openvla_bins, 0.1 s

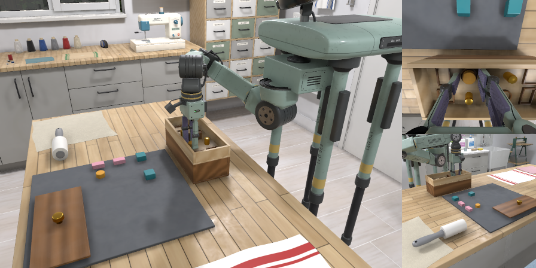R -29 21 1029, 0 89 45, -39 -41 82, 39. Base. Camera 585, 0 -89 -45

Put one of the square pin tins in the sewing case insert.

128 121 124 128 128 128 83 128 128 128
